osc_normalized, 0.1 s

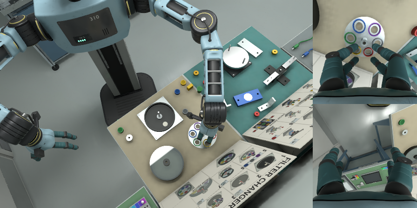R 528 -214 234, 0 0 -100, 0 100 0, 112, tips 19 -66 131, 19 66 131, -19 66 131, -19 -66 131. L 587 329 56, 0 0 -100, -75 66 0, 29, tips 19 23 131, 19 -22 131, -19 -23 131, -19 22 131. Base. Camera 827 139 995, -41 3 -91, 28 96 -10

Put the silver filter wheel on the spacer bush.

[0.000, 0.000, 0.000, 0.000, 0.000, 0.000, -1.00, 0.000, 0.000, 0.000, 0.000, 0.000, 0.000, 0.000, 0.000, 0.000, 0.000, 0.000, 0.000, 0.000, 0.000, 0.000, 0.000, 0.000, 0.000, 0.48, 0.000, 0.000, 0.000, 0.000, 0.000, 0.000, 0.000, 0.000, 0.000, 0.000, 0.000, 0.000, 0.000, 0.000, 0.000]
